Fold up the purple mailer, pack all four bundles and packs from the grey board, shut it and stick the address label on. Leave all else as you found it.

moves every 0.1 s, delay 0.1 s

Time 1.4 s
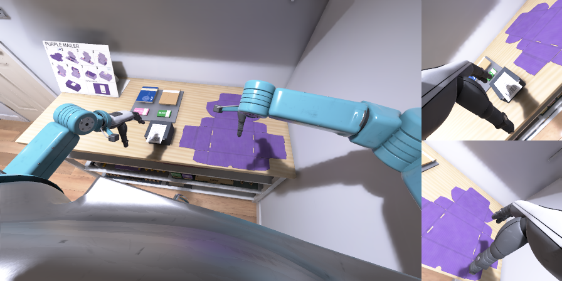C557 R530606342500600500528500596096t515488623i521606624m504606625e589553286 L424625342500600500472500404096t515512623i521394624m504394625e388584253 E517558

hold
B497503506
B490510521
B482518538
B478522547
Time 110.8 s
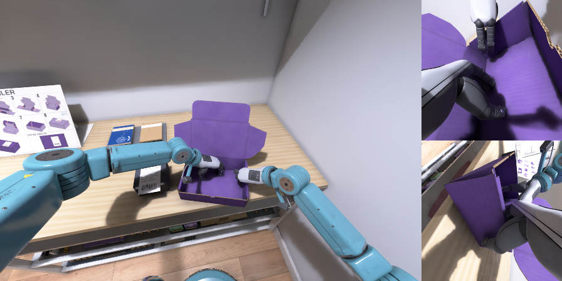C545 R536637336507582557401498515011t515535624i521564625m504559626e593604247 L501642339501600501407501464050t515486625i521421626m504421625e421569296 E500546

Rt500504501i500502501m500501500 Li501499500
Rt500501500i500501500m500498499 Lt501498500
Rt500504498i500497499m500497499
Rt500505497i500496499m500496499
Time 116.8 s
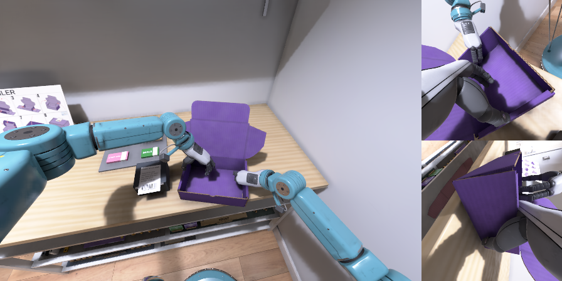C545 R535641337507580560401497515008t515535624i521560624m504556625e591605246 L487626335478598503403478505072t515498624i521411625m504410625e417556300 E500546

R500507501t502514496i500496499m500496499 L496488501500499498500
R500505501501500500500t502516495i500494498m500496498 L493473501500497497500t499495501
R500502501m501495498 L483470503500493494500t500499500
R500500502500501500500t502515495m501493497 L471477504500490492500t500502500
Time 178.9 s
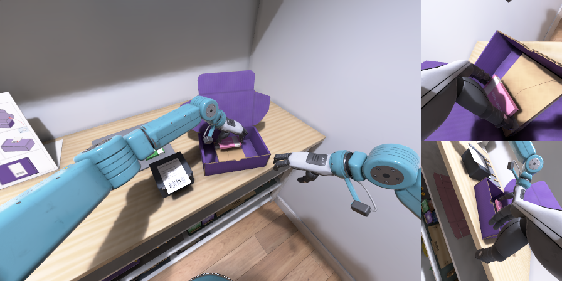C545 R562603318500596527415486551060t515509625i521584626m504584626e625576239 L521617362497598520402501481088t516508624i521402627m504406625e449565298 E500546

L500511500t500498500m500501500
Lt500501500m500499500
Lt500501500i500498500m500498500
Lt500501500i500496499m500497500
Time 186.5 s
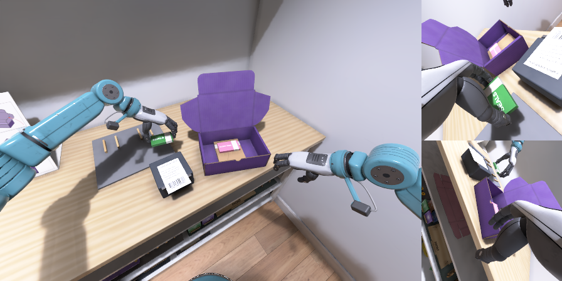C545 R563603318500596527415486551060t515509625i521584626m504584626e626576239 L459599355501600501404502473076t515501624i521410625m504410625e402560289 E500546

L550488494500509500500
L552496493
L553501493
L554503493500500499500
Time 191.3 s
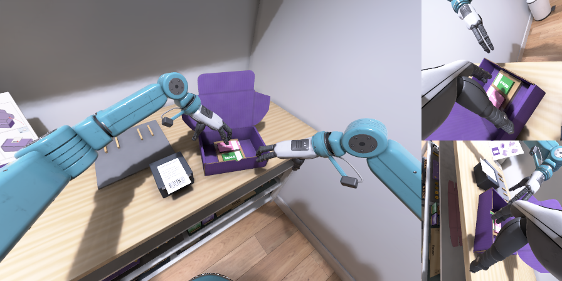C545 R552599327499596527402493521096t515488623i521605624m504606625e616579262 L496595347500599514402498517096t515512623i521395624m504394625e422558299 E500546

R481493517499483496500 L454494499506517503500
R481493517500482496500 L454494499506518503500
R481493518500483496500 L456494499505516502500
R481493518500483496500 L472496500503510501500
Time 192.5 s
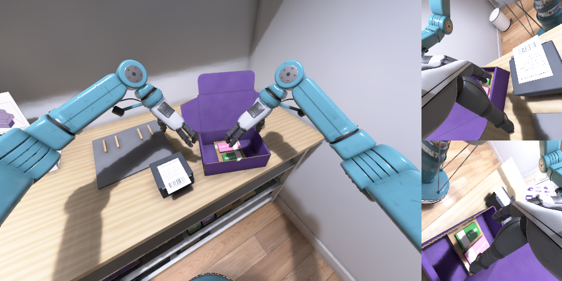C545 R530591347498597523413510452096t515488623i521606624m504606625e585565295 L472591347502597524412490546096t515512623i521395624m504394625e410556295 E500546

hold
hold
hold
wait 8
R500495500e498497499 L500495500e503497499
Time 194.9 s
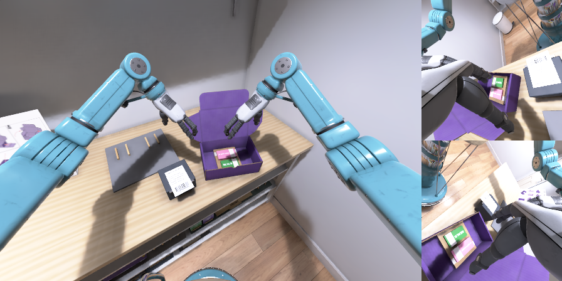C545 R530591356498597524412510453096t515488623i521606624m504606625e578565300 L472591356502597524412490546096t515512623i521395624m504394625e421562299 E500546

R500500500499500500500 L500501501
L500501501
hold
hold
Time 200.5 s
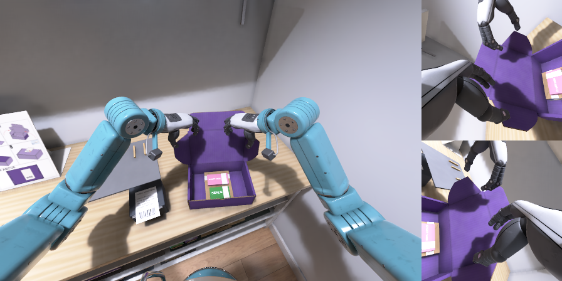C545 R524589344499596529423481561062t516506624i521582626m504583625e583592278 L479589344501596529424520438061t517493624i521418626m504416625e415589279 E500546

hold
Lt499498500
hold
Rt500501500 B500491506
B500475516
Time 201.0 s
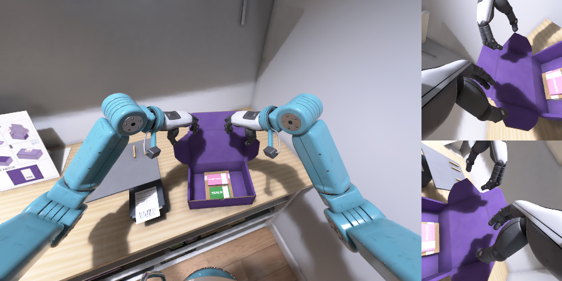C545 R524589344499596529423481561057t515510624i521582626m504583625e583592279 L479589344501596529424520438057t515490624i521418626m504417625e416588279 E500546

B500462524
B500459525
B500465521
B500480512
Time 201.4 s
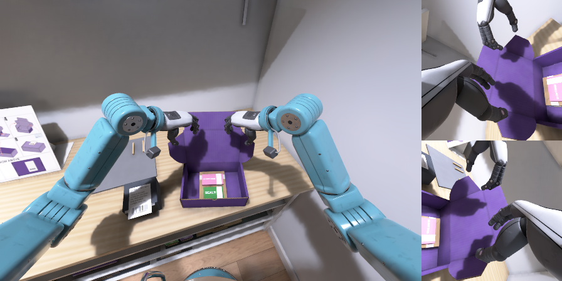C545 R524589344499596529423481561057t515511624i521582626m504583625e583592279 L479588344501596529424519438057t515490624i521418626m504417625e415588279 E500546

hold
hold
hold
hold
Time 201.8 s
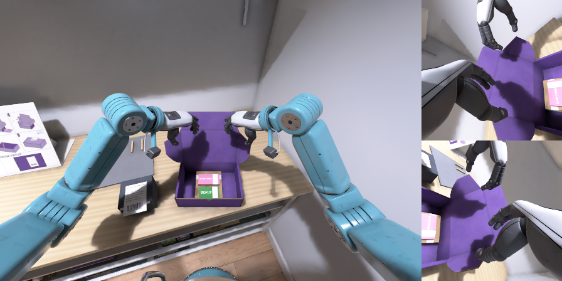C545 R524589344499596529423481561057t515511624i521582626m504583625e583592279 L480589344501596529424520438057t515490624i521418626m504417625e415588279 E500546

hold
hold
hold
hold
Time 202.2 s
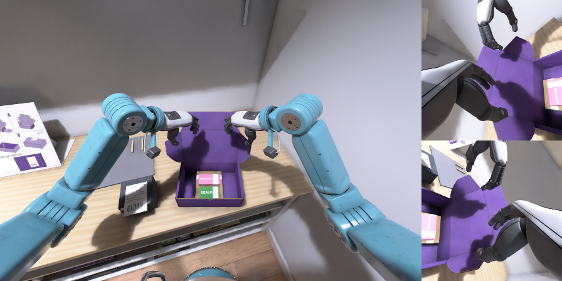C545 R524589344499596529423481561057t515511624i521582626m504583625e583592279 L479589344501596529424520438057t515490624i521418626m504417625e415588279 E500546

R502500500499500501500i500501500m500501500 L501499501500499500500
R513501500494499503500t500494500i500506500m500506500 L505495503498493499500t500494500i500506500m500506500
R525502499488498506500t500493500i500508500m500508500 L510491506495486498500t500488500i500512500m500512500
R532501499485497508500i500506500m500506500 L513489507494482498500t500488500i500512500m500512500
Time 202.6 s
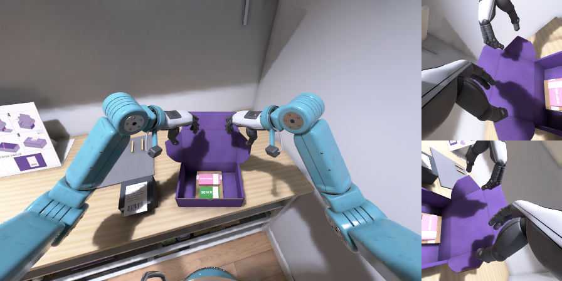C545 R527589344496597523423482561063t515508624i521586626m504586625e586591278 L481587345500596527429519433051t515487624i521421626m504420625e419588282 E500546

R532501500484497509500t500497500 L513488508494482498500t500489500m500511500
R530502501484497509500 L511487507495482498500t500497500i500506500m500505500
R529503503484498508500 L511488507494482498500t500497500m500503500e521486517
R526506511485498508500 L512488507494482498500e513479519
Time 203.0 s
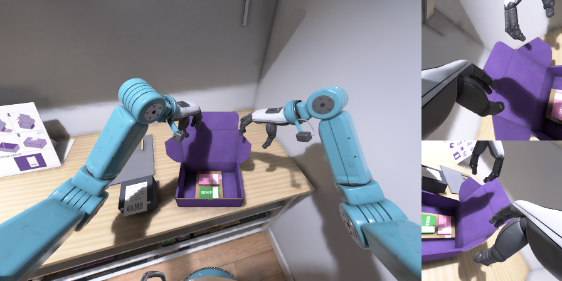C545 R540590343483598499422487561072t515504624i521590626m504590625e591588279 L486582348498598518450514415028t515476624i521432626m504433625e429583289 E500546

R522510523487498508500 L512488508494482498500t500490498i500507498m500504499e509474520
R513514536489498506500 L511488508495482498500t500499500i500501500m500501500e508472519
R506516541491499504500 L511489508495483497500t499500500i500498500e509471518
R502511528495499502500 L511490509494483497500t500503501e510471516
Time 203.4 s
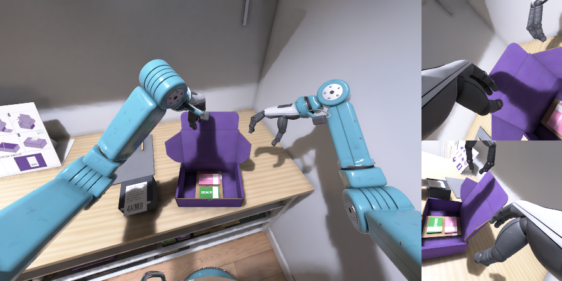C545 R547594354473594480421490561072t515503624i521590626m504590625e588580288 L491577350497600509474508404020t515471624i521436625m504435625e433572297 E500546

R500505511 L510491510494483498500m500499500e511470515
L512491516492485499500e515465515
L514493523490489499500t500499500i500501500e518463513
L513499529489495499500e520462511
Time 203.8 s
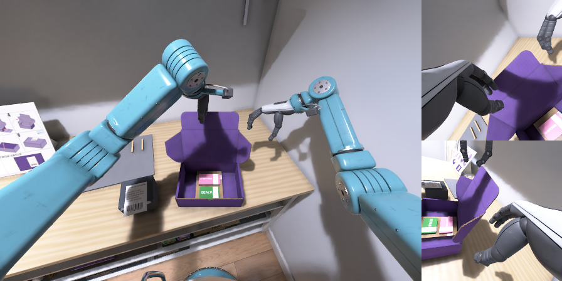C545 R547596359472593478421491561072t515503624i521590626m504590625e586577291 L496574356499600497497497400024t515473625i521434625m504434625e439557304 E500546

L511506530492499499500t500497500i500502500m500503500e519471507
L506514518503500499500t500496499m500501500
L502521502514500500500t501490497i500505498m500503499
L499526493519501500500t500497500i500503500m500503500
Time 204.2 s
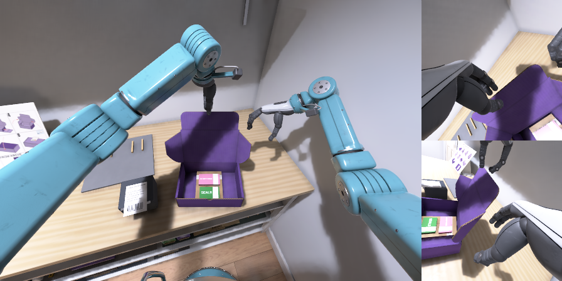C545 R547596358472593478421491561072t515503624i521590626m504590625e586578290 L499577365500600493501493400019t515469624i521436625m504435625e441554304 E500546

L500525492518501499500t500494498i500504499m500503499
L501516495511500499500t501486495i499509497m500505498
R501500500 L501506498504500500500t502477491i499515495m500508497
Lt502483493i499512496
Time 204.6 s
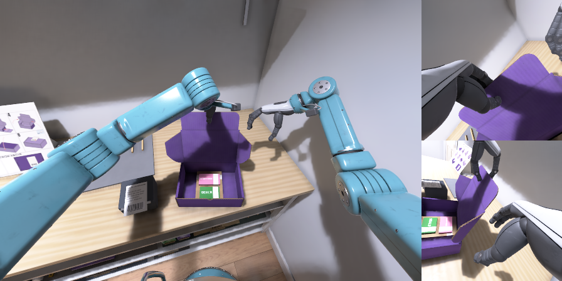C545 R547596358472593478421491561072t515503624i521590626m504590625e586578290 L499585364500599514501514401001t516458621i521443623m504440623e436563302 E500546

Lt501488495
Lt502487494i500511495
Lt502485494i500514495m501506498
hold
Lt502484493i499514494m500506498
Lt502483493i499516494m500507498
L500501499501500500500
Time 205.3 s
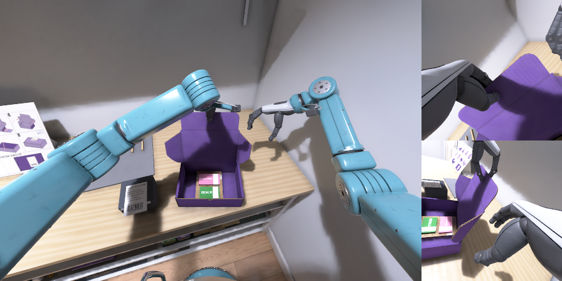C545 R547596358472593478421491561072t515503624i521590626m504590625e586578290 L499585363500599514500514401000t516456621i521444624m504443624e436563302 E500546

L500502496508500500500
L500503493515500500500t502482492i498516493m500508497
L500504492518500500500
L500505492519500500500
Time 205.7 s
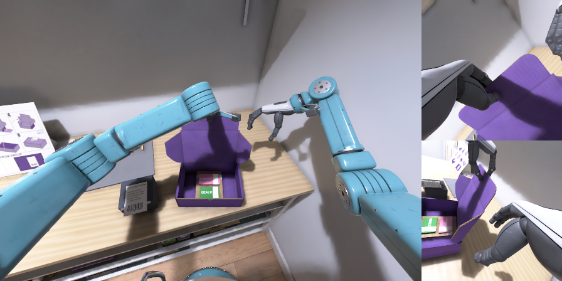C545 R547596358472593478421491561072t515503624i521590626m504590625e586578290 L499585362500595531500531405000t516456622i519444624m504443625e432567300 E500546

L499507492519500500500
L499508492519500500500e489514492
L499510492520500500500e490514491
L499512493520500500500e492515490
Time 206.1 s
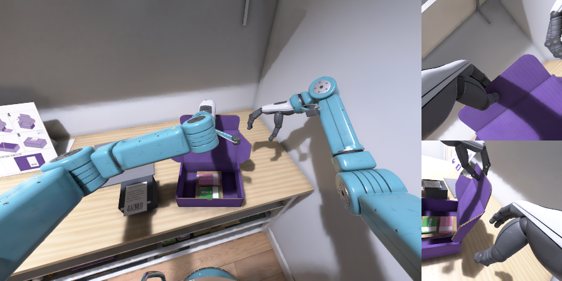C545 R547596358472593478421491561072t515503624i521590626m504590625e586578290 L500585360500582557500557418000t515456621i518443624m504443625e428572297 E500546

L499515492519500500500i502518492m501508496e494517489
L498517491519500500500e496518488
L499520491519500500500e498518488
L501520492518500500500e501516489
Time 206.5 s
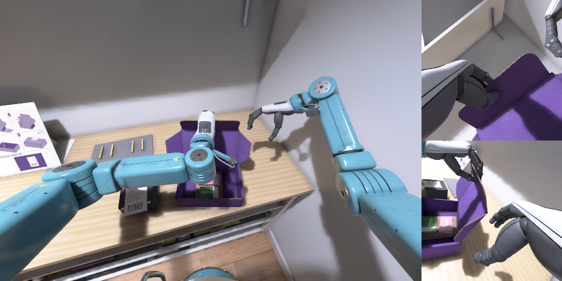C545 R547596359472593478421491561072t515503624i521590626m504590625e587578290 L499589357500563578501578437000t518455621i525444625m504443625e426578292 E500546

L502516495511500501500
hold
hold
L501503499499501500500
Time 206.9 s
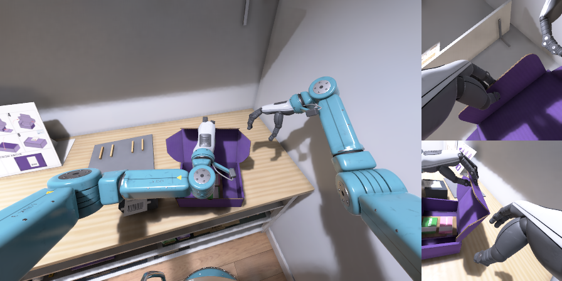C545 R547596358472593478421491561072t515503624i521590626m504590625e587578290 L499591356499554584501584446000t517456622i525444625m504443625e427581291 E500546

hold
hold
L501512498507500501500
L501521496515500501500
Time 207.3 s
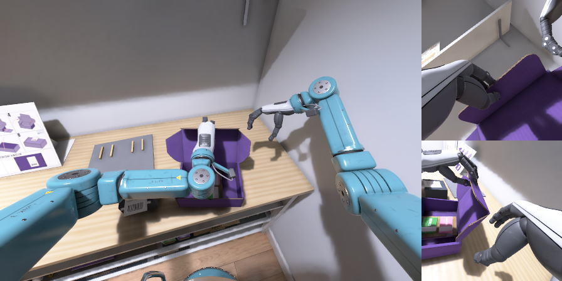C545 R547596358472593478421491561072t515503624i521590626m504590625e587578290 L499592356500551586501586449000t518456622i525444625m504443625e427582290 E500546

L502528497518500500500
L502527500517501500500t500486494i495514494m500507497
L502516500511501501500t500495498i498504499m500502499
L501503498t500499499i501499500m500499500
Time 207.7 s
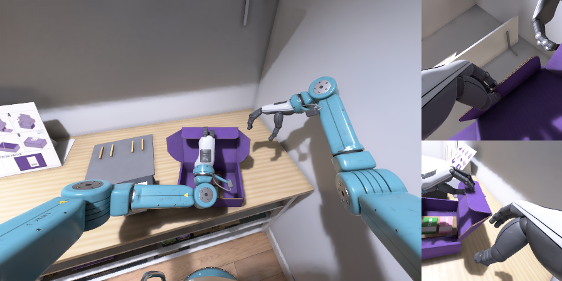C545 R547596358472593478421491561072t515503624i521590626m504590625e586578290 L499600356500529596500596471000t517458623i524444624m504443625e431587286 E500546

L501495497t501500499i502498500m500498500e498497503
L501492494t501500499i502498500m500498500e496496503
L501484480t500502500i501499500m500498500e492498500
L500478467t500507501i500496500m500495500
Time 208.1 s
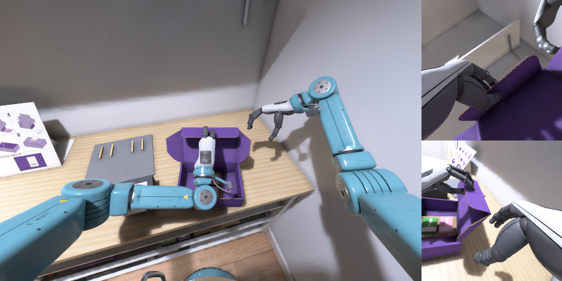C545 R547596358472593478421491561072t515503624i521590626m504590625e586578290 L499595351500529596500596471003t518458622i526440625m504440625e429586287 E500546

L500484474t499515502i499489500m500488500e491512487
Lt498520502i497482500m500484500e496523476
L500500499501500500500t498522501i495476498m500483500e500527470
L500500500t499521500i496480499m500484500e503526468
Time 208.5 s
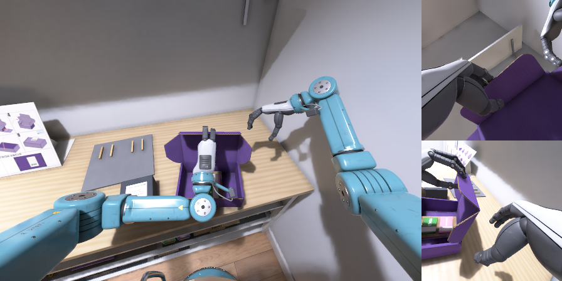C545 R547596358472593478421491561072t515503624i521590626m504590625e586578290 L499592345500530595500595470041t516478624i524421625m504423625e427594278 E500546

Lt499520500i497484500m500484500e506525467
Lt500520500i499487501m500483500e508524466
Li500492501e511522466
Lm500494500e515519465
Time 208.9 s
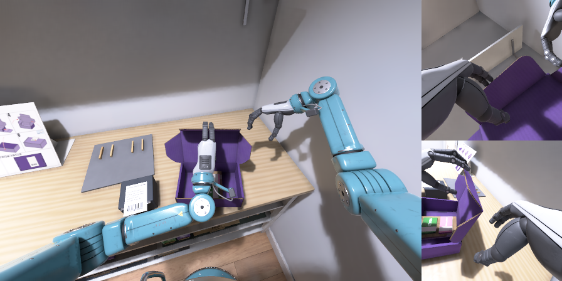C545 R547596358472593478421491561072t515503624i521590626m504590625e586578290 L499591345500529596500596471085t515502624i521402625m504403625e431604264 E500546

Le518516465
L497497494499501500500t500494500i500505500m500505500e511513468
L491489483497503500500t500494500m500505500e496508473
L486486480494505501500t500494500i500504500m500505500e484505477
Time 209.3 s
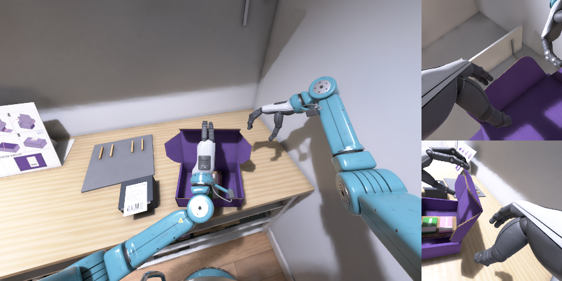C545 R547596358472593478421491561072t515503624i521590626m504590625e586578290 L498590342502532595499595468079t516500624i521406626m504405625e434610251 E500546

L483489487490508502500i500504500m500504500e478501483
L482494496487511503500t500493501i500504501
L481496501487512503500t500499500i500501500
L480497502487512503500t500496500i500502500m500501500
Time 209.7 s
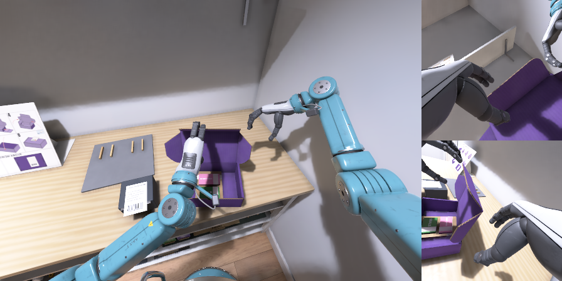C545 R547596358472593478421491561072t515503624i521590626m504590625e586578290 L491587338513547587490588453070t516495625i521409626m504409625e423608247 E500546

L479497502486512503500t500490500i500506500m500503500
L479498503485512503500t500501500i500498500m500501500
L479499503485512503500t500505500i500498500
L479499503485512503500m500499500
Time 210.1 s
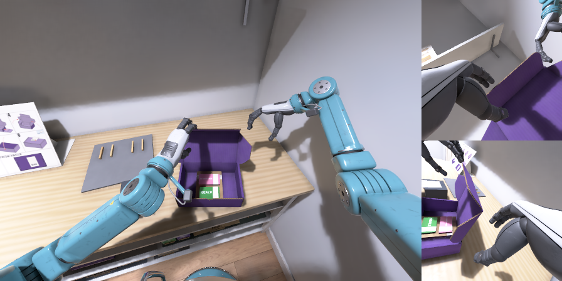C545 R547596358472593478421491561072t515503624i521590626m504590625e586578290 L482587339524565572477576439068t515493625i521410626m504411625e404598255 E500546

L479499503485512503500m500499500
L479498503485512503500
L479499503485512503500
L479499503485512503500
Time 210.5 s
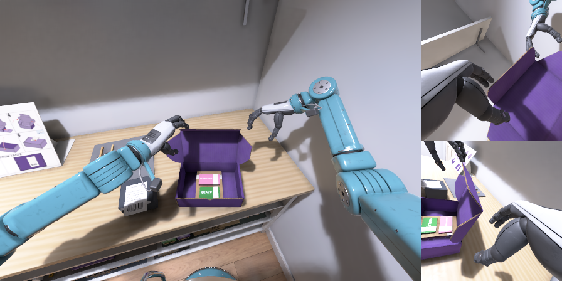C545 R547596358472593478421491561072t515503624i521590626m504590625e586578290 L474587339532579552462561430072t515497625i521409626m504410625e387580262 E500546

L479499504485512503500
L479499504485512503500
L479499504485511502500
L479499504485511502500
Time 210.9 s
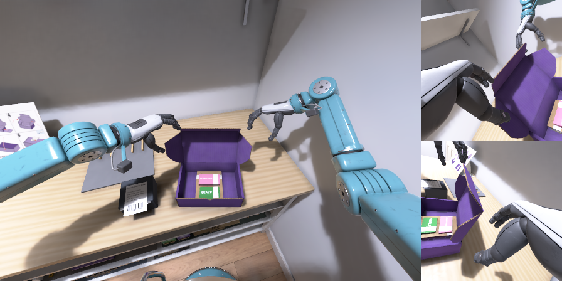C545 R547596358472593478421491561072t515503624i521590626m504590625e586578290 L465587340535589528447544427072t515497625i521409626m504410625e378562264 E500546

L479499504485512503500
L480499504485512503500
L482499503485512502500
L483500504486512502500
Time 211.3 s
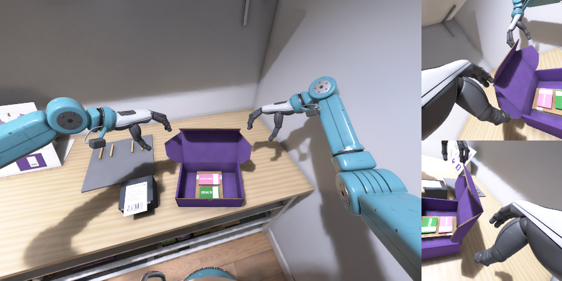C545 R547596358472593478421491561072t515503624i521590626m504590625e586578290 L456587341534594503434526430072t515497625i521409626m504410625e378555268 E500546

L485501506486512503500
L487503511487511503500
L489508521490508502500e521499528
L494514532494505502500
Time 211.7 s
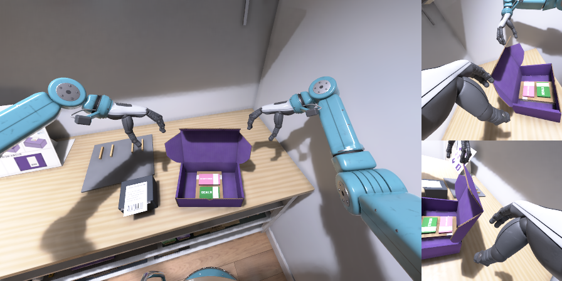C545 R547596358472593478421491561072t515503624i521590626m504590625e586578290 L450588345530594481423512437072t515497625i521409626m504410625e385555278 E500546

L501519542
L504518538
L503510521
hold
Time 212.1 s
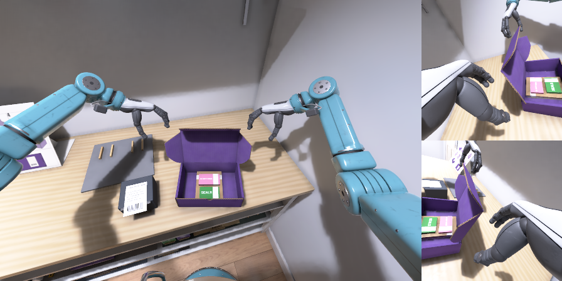C545 R547596358472593478421491561072t515503624i521590626m504590625e586578290 L450594358528593478421509439072t515497625i521409626m504410625e397556288 E500546

hold
L500500500500500500500
hold
L500500500
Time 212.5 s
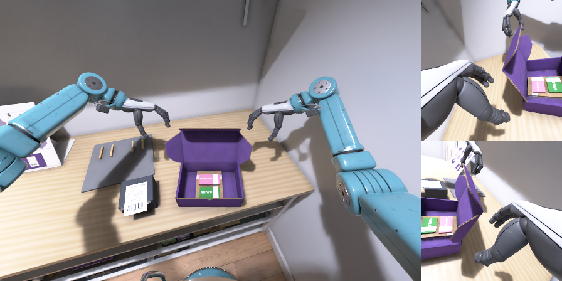C545 R547596358472593478421491561072t515503624i521590626m504590625e586578290 L450594359528593478421509439072t515497625i521409626m504410625e397556289 E500546

hold
hold
L499500499
R500499500
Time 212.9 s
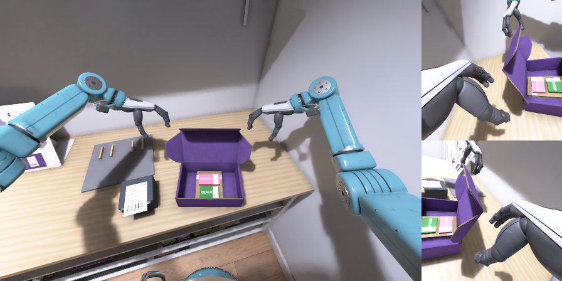C545 R547596358472593478421491561072t515503624i521590626m504590625e586578290 L450594359528593478421509439072t515497625i521409626m504410625e397556288 E500546

hold
hold
hold
R485510500 L514510500
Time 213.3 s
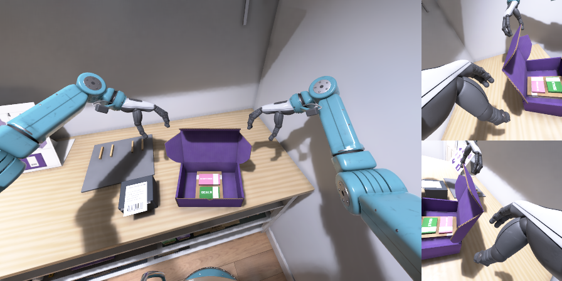C545 R547596358472593478421491561072t515503624i521590626m504590625e586577290 L450594358528593478421509439072t515497625i521409626m504410625e396556288 E500546

R471519500499500499500 L529520499499500501500
R464523500498500499500 L536524499498500501500
R466521500498501500500 L535522499498499500500
R471514494496506502500 L532518494498497500500e509507503
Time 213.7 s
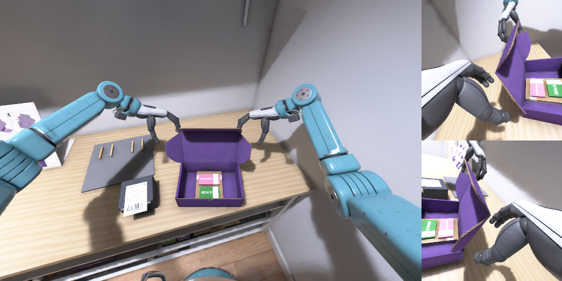C545 R534604358473593476421493561072t515503624i521590626m504590625e579581290 L463603358527593476422507438072t515497625i521409626m504410625e403561291 E500546

R477507488494510503500 L529512489498496499500
R480500482498509504500 L523505483500494497500
R481499479503506504500 L520501478502493495500
R482500476509503505500 L517500474507494493500
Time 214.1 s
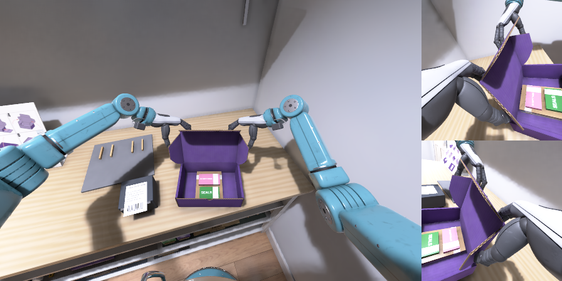C545 R525606352465591477429491570072t514503624i521590626m504590625e578590283 L474606352532592478427510432073t514498624i521409626m504410625e400564288 E500546

R485501476513501506500 L516500474511496492500t501498500
R491501484510499505500 L510500483508498494500
R497500494t502501500
Lt502497500
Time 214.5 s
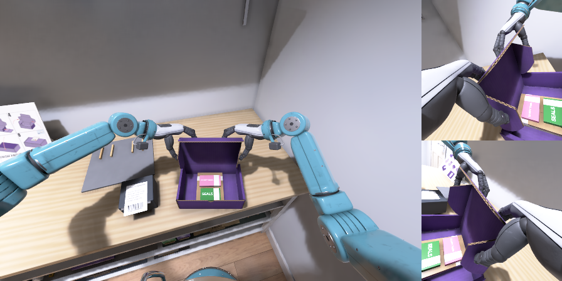C545 R521606346460591489431477568073t514502624i521590626m504590625e579597274 L478606345540591489431522431073t514498624i521409626m504410625e394567282 E500546

hold
Rt502502501 Lt502497500
R500501498501500500500t502502501 L501501498501500500500t502497500
R501504490506500503500t503502501 L503504490507500497500t503497500
